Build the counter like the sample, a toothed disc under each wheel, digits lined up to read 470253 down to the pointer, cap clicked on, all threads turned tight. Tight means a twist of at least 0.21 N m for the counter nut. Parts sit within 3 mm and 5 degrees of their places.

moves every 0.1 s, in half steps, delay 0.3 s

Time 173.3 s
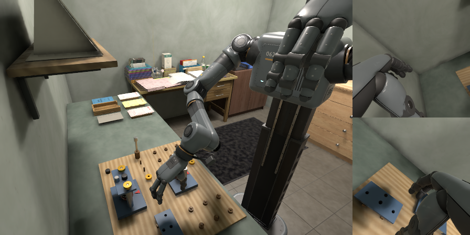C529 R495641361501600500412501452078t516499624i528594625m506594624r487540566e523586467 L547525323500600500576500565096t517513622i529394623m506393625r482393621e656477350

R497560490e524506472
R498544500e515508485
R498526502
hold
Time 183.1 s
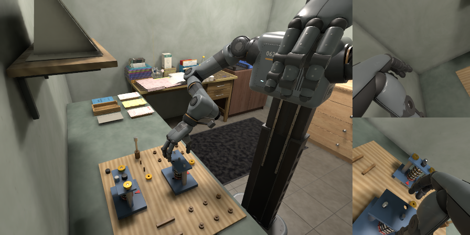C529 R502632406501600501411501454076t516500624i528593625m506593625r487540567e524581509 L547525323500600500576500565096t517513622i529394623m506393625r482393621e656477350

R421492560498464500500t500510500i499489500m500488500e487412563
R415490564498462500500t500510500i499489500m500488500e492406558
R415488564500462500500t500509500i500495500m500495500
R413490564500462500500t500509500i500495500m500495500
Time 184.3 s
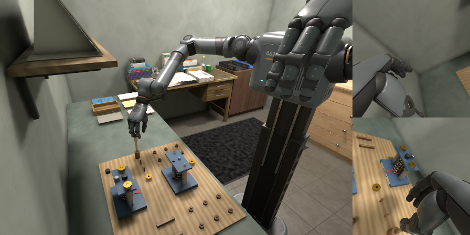C529 R456628441500600501462500408031t517523623i526571625m506571624r487540566e518542524 L547525323500600500576500565096t517513622i529394623m506393625r482393621e656477350

R502514500
hold
hold
hold
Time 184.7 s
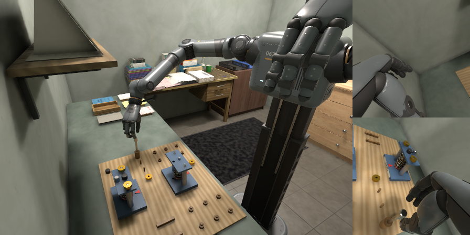C529 R450632445500600500471500404034t517521624i526572625m506572624r487540567e516546521 L546525323500600500576500565096t517513622i529394623m506393625r482393621e656477350

R500502500
L500500500
R500506500t500506500i500495500m500496500
R500520498
R500530498t500506500m500496500
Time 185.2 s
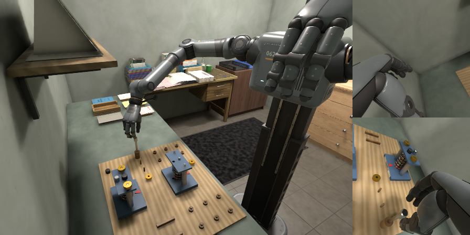C529 R451632445500600500471500404034t517521624i526572625m506572624r487540567e516547521 L547525323500600500576500565096t517513622i529394623m506393625r482393621e656477350

R500530500t500505500i500495500m500496500
R500522502t500505500i500495500m500496500
Rt500505500i500495500m500496500
Rt500505500i500495500m500496500
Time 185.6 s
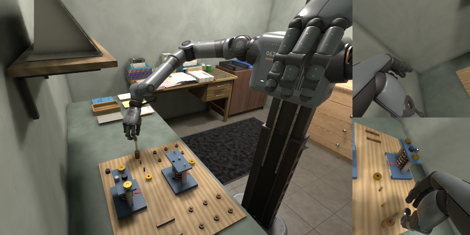C529 R450636444500600500471500404025t517526624i525567625m506568624r487540567e516549520 L547525323500600500576500565096t517513622i529394623m506393625r482393621e656477350

Rt500505500i500495500m500496500
Rt500501499i500499500m500496500
Rt500500499m500495500
Rm500495500
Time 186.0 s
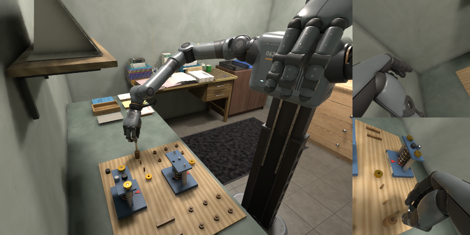C529 R450639445500600500471500404015t517532624i525562625m506564624r487540567e516551520 L547525323500600500576500565096t517513622i529394623m506393625r482393621e656477350

Rt500506499i500496499m500500499
R500500500t501514497i499493498m500498498r500500498
Rr500500497
Rt502513496m500495498
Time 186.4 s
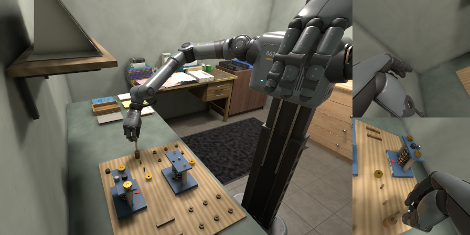C529 R450639445500600500471500404013t517531624i525561625m506559625r487540567e516551520 L547525323500600500576500565096t517513622i529394623m506393625r482393621e656477350

Ri499492498r500500497
Rr500500497
R500490500
R500472500r500500497
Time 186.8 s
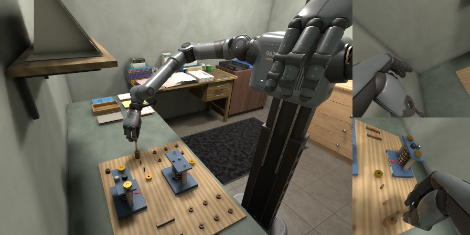C529 R450639445500600500471500404010t516534624i525561625m506561624r487540564e516551519 L547525323500600500576500565096t517513622i529394623m506393625r482393621e656477350

R504450496
R513428491
R530422476t502514495i499492497m500494497r500501497
R558436452t502516495i499491497m500493497
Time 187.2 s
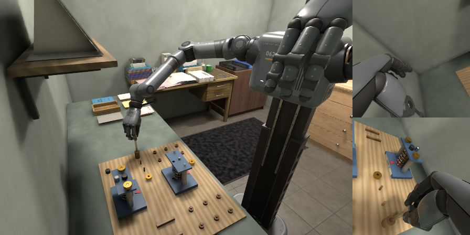C529 R450635445500600500471500404009t517534623i525560625m506560624r487540561e516549520 L546525323500600500576500565096t517513622i529394623m506393625r482393621e656477350

R579452434t502518494i499490496m500492497
R586456428r500501499
R586456428498500498500t503517494
R586458430r500501499
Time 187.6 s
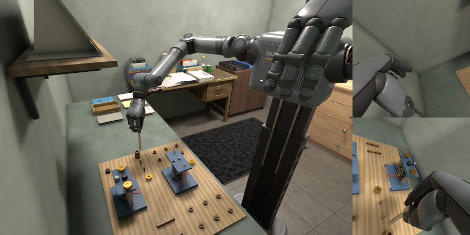C529 R459621437500600500471500404009t516535623i525560625m506560624r487541558e518540524 L547525323500600500576500565096t517513622i529394623m506393625r482393621e656477350

R584458430e493500491
R584458430e487506481
R583460432
R583462432
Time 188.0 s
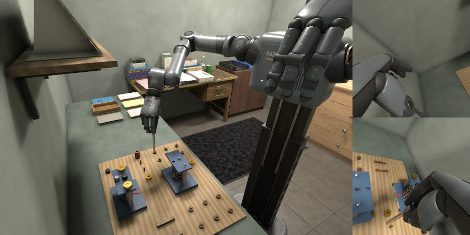C529 R478611421500600500471500404009t516535623i525560625m506560624r487542557e518537524 L547525323500600500576500565096t517513622i529394623m506393625r482393621e656477350

R568480445
R534508469
R511524491
hold
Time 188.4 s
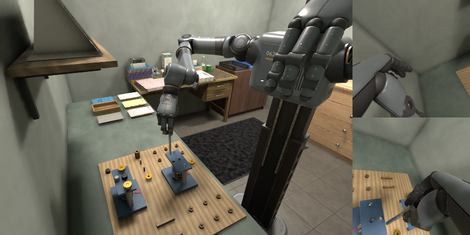C529 R495603406500600500471500404009t516535623i525560625m506560624r486542556e515541519 L547525323500600500576500565096t517513622i529394623m506393625r482393621e656477350

R500504502
R500500502
hold
R500502502498502502500
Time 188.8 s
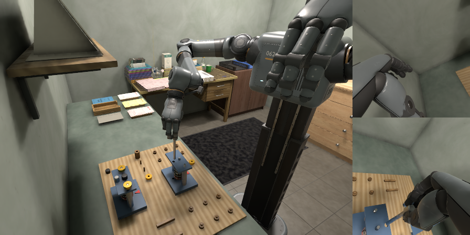C529 R498606404500600500471500404009t517535623i525560625m506560624r486542556e513545516 L546525323500600500576500565096t517513622i529394623m506393625r482393621e656477350

R498510504496502502500
R497514508496500502500
R498514506
R500514502498500502500
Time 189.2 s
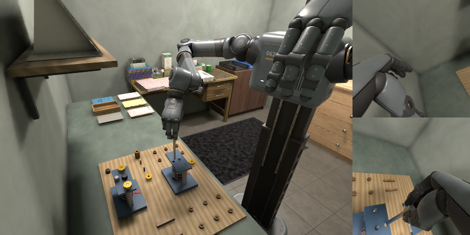C529 R498607404500600499470499405009t517535623i525560625m506560624r486542556e514546517 L547525323500600500576500565096t517513622i529394623m506393625r482393621e656477350

R500516500
R500524498
R502536498
R500548500
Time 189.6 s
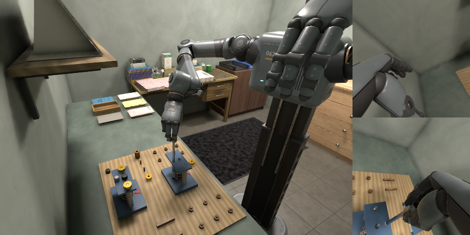C529 R497611405499600497470497405009t517535623i525560625m506560624r486542556e514547518 L547525323500600500576500565096t517513622i529394623m506393625r482393621e656477350

R500554502
R500554500
R502552500
R500546500
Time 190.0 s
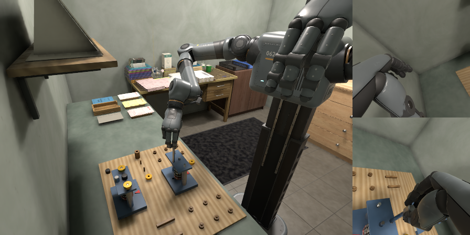C529 R497619405499600497470497405009t517535623i525560625m506560624r486542556e515552517 L547525323500600500576500565096t517513622i529394623m506393625r482393621e656477350

R500536500
R500526498
R500518500
R502512502
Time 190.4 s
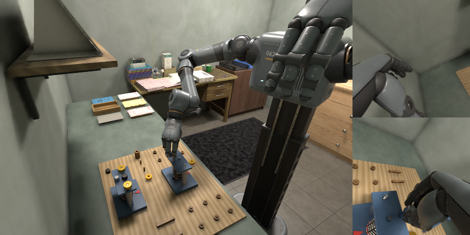C529 R498630405499600497470497405009t517535623i525560625m506560624r486542556e516559516 L547525323500600500576500565096t517513622i529394623m506393625r482393621e656477350

R500510502
R500510500
R500512500
R500510500
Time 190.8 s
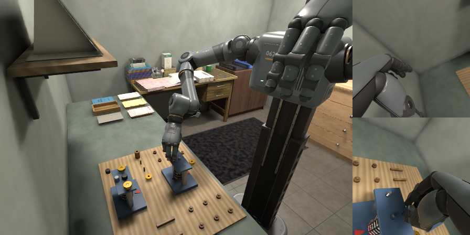C529 R498634405499600497470497405009t517535623i525560625m506560624r486542556e517562515 L547525323500600500576500565096t517513622i529394623m506393625r482393621e656477350

hold
hold
hold
Rt502509497i500494498m500496498
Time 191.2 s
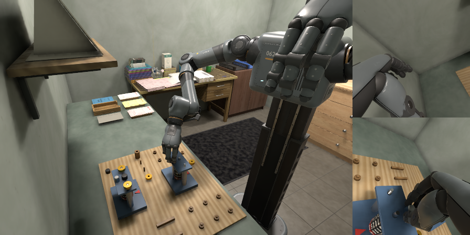C529 R497637405499600497470497405009t517535623i525560625m506560624r486542556e517564515 L547525323500600500576500565096t517513622i529394623m506393625r482393621e656477350

Rt500501500i500499500m500499500
Rt500499500i500501500m500501500
Rt500499500i500502500m500502500
Rt500499500i500502500m500502500
Rt500498500i500503500m500503500
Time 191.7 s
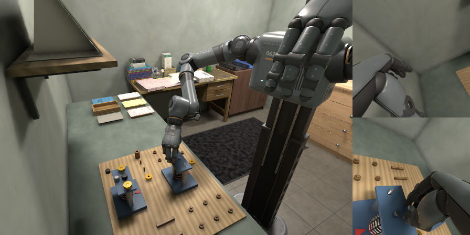C529 R497637405498600497470497405011t517533624i525561625m506560624r486542556e517564515 L547525323500600500576500565096t517513622i529394623m506393625r482393621e656477350

Rt500492500i501507500m500508500r500499503
Rt500490500i501509500m500510500r500499505
Rm500507500r500499505
Rr500499506
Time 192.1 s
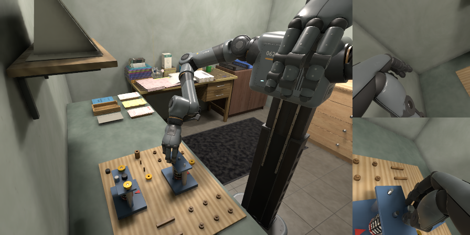C529 R497636405498600497470497405016t516531624i525563625m506563625r486542556e517564515 L547525323500600500576500565096t517513622i529394623m506393625r482393621e656477350

Rm500501500r500499505
Rr500499505
hold
hold
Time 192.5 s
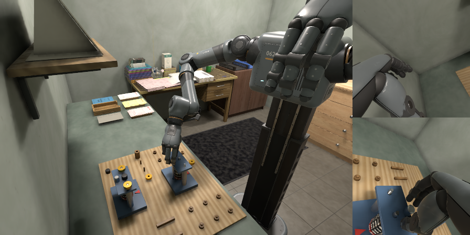C529 R497636405498600497470497405033t516522624i526572625m506572625r487541563e517564515 L547525323500600500576500565096t517513622i529394623m506393625r482393621e656477350

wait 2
R502490500
R502474500
R486464501500504500500
R455466507500514498500
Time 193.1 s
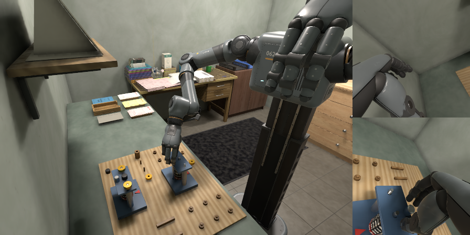C529 R497636405498600497470497405034t516522624i526572625m506572625r487540567e517564515 L547525323500600500576500565096t517513622i529394623m506393625r482393621e656477350

R425476512500522498500
R405496515502528500500
R392508516502532500500e491502483
R390512516500534498500e490506477
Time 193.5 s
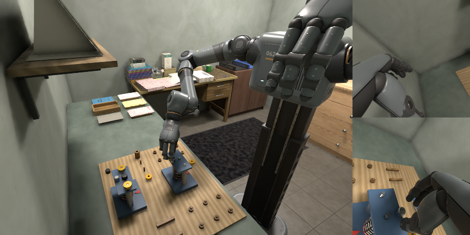C529 R493630406499600497466497406034t516522624i526572625m506572625r487540567e516560516 L547525323500600500576500565096t517513622i529394623m506393625r482393621e656477350

R392512516500534500500
R394512516502532500500
R394510516502532500500
R392510516500534500500
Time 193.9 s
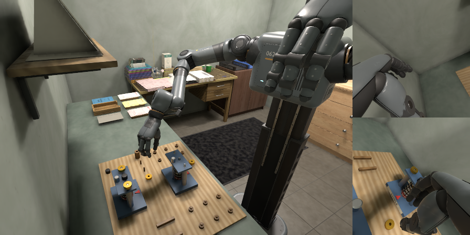C529 R471631409499600498445498416034t516522624i526572625m506572625r487540567e514560513 L547525323500600500576500565096t517513622i529394623m506393625r482393621e656477350

R392512516500534500500
R392514516502534500500
R394516516502532500500
R401520514502530502500
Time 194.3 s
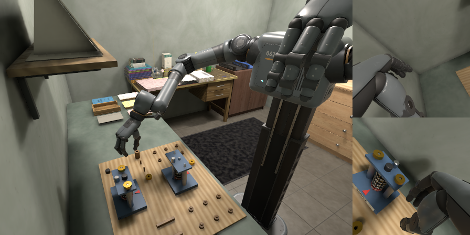C529 R448633413500600499426499433034t516522624i526572625m506572625r487540567e512563505 L547525323500600500576500565096t517513622i529394623m506393625r482393621e656477350

R423526512502524502500
R462532505
R490528501500504502500
R500514500
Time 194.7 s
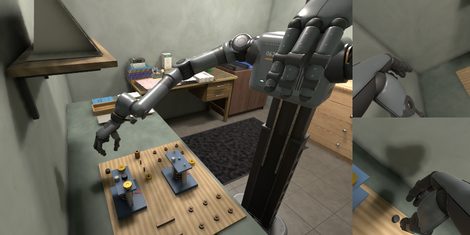C529 R425636417501600500412501452034t516522624i526572625m506572625r487540567e510567489 L547525323500600500576500565096t517513622i529394623m506393625r482393621e656477350

R500504502
hold
hold
R502504498 L500504498
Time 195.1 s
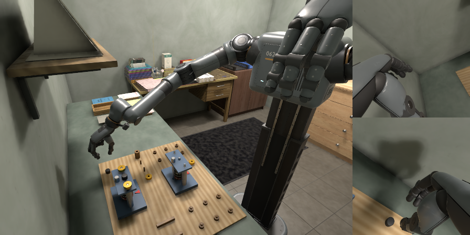C529 R420641418500600500409500458034t516522624i526572625m506572625r487540567e510569482 L547525323500600500576500565096t517513622i529394623m506393625r482393621e656477350

R502516500e498510502 L500516500e500516500
R500532500e498528502 L500532500e500532500
R500544500e500542498 L500544500e500544500
R500552500e502546494 L500550500e500544498
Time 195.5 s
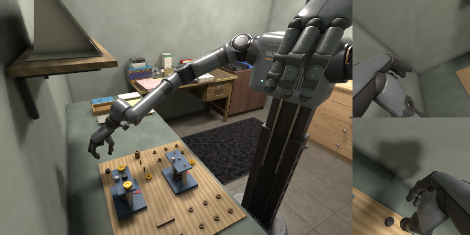C529 R420642418500600500410500457034t516522624i526572625m506572625r487540567e510569482 L547526323500600500576500565096t517513622i529394623m506393625r482393621e656477350

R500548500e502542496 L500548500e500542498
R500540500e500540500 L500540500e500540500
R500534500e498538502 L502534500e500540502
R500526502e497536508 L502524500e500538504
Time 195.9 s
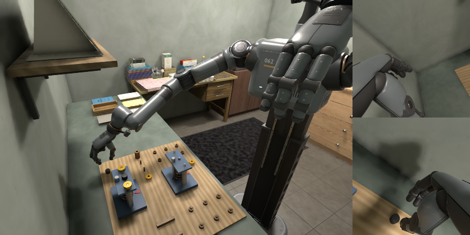C529 R420651418500600500410500457034t516522624i526572625m506572625r487540567e510577481 L547535323500600500576500565096t517513622i529394623m506393625r482393621e656485350

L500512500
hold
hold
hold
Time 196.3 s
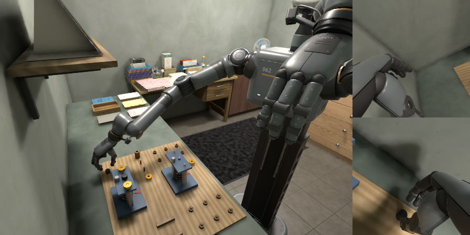C529 R420659418500600500410500457034t516522624i526572625m506572625r487540567e510586482 L547543323500600500576500565096t517513622i529394623m506393625r482393621e656494350

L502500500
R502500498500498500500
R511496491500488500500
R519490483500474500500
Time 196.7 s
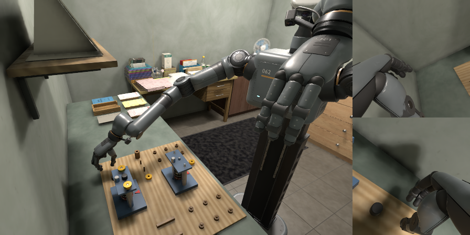C529 R420659418500600500410500457034t516522624i526572625m506572625r487540567e510586482 L547543323500600500576500565096t517513622i529394623m506393625r482393621e656494350

R528484474500460500500
R537480467502450500500
R541486463502446502500
R537496467500450500500
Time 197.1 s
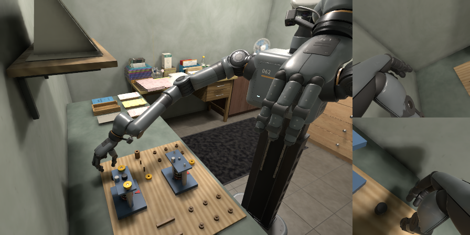C529 R422658416500600500414500449034t516522624i526572625m506572625r487540567e510585484 L547543323500600500576500565096t517513622i529394623m506393625r482393621e656494350

R522512480500470500500
R507524492500488500500
R502520502
hold
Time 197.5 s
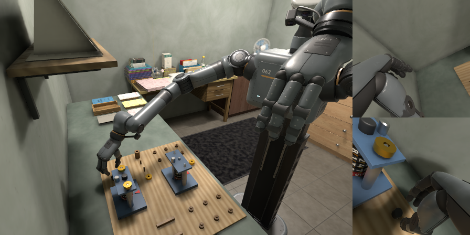C529 R430656408499600500439500421034t516522624i526572625m506572625r487540567e509583484 L547543323500600500576500565096t517513622i529394623m506393625r482393621e656494350

R500500500
hold
hold
R498516500t500504500i500496500m500497500
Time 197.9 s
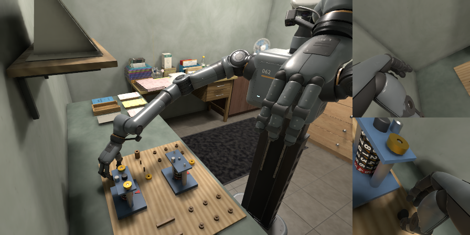C529 R431659407500600500444500417034t516522624i526572625m506572625r487540567e509584483 L547543323500600500576500565096t517513622i529394623m506393625r482393621e656494350

R496530502t500506500i499494500m500495500
R496532502m500495500
R498526500t500505500i499494500m500495500
R500514500t500504500i499494500m500495500
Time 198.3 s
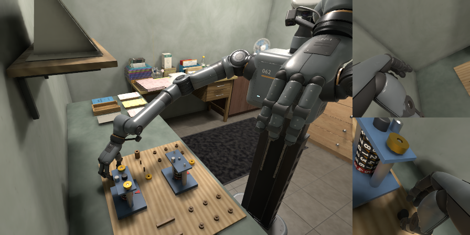C529 R431660407499600500444500417033t516522624i526571625m506572625r487540567e509584481 L547543323500600500576500565096t517513622i529394623m506393625r482393621e656494350

R502504500t500505500i499494500m500495500
Rt500505500i499493500m500495500
Rt501500500i500499500m500495500
Rt501504499i500496499m500499499
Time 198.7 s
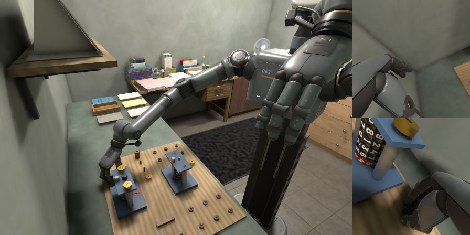C529 R430666407500600500444500417019t516529624i525564625m506565625r487540567e510587477 L547543323500600500576500565096t517513622i529394623m506393625r482393621e656494350

Rt501510497i500495498m500498498r500500498
Rt501515496i499493498m500497498r500500497
Rm500496498
R500498500i499492497m500495498r500500497
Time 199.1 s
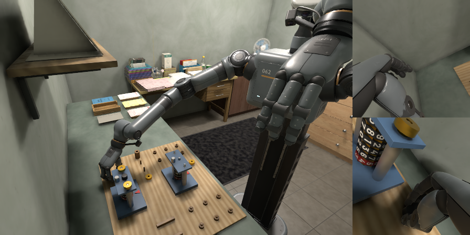C529 R430666407500600500443500418016t517528624i525561625m506561625r487540567e510587478 L547543323500600500576500565096t517513622i529394623m506393625r482393621e656494350

R500490500m500494498r500500497e498486500 L500490500e500490500
R500474500t501510497i499493497m500495498e498470500 L500474500e500474500
R500458500i500494498r500500497e498460502 L500458502e500462500
R500448500m500496499e498456506 L502450502e500458500
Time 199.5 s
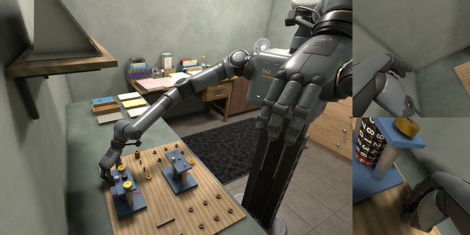C529 R430666407500600500443500418014t516531624i525561625m506562624r487540564e510587478 L547543323500600500576500565096t517513622i529394623m506393625r482393621e656494350

R500448502r500500497e498456506 L502450500e500458500
R502456500e500458502 L500456500e500458500
R502462498e500460498 L500460500e500458500
R500470498r500501499e503462492 L500468500e500460500
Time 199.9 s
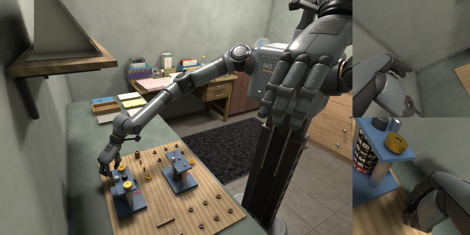C529 R430657407499600500443500418014t516531624i525560625m506562624r487540560e510579478 L547535323500600500576500565096t517513622i529394623m506393625r482393621e656487350

R500484500e503476490 L500484500e500472498
hold
Rr500501499
hold
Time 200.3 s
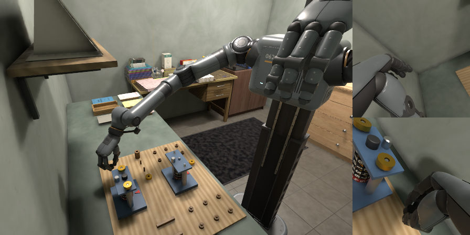C529 R430649407499600500443500418014t516531623i525560625m506562625r487540558e510570478 L547526323500600500576500565096t517513622i529394623m506393625r482393621e656478350

hold
R502474500
R514452501500496500500
R550448502500482500500
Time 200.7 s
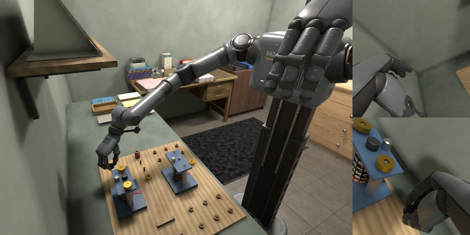C529 R430649407500600500443500418014t516531623i525560625m506562625r487542557e510569477 L547526323500600500576500565096t517513622i529394623m506393625r482393621e656477350

R588456503500466498500
R608464504500458498500t502512497i499493498m500495498r500501499
R614472505500456498500t502513497m500494498
R614474503498454498500t502514496i499492498m500494497
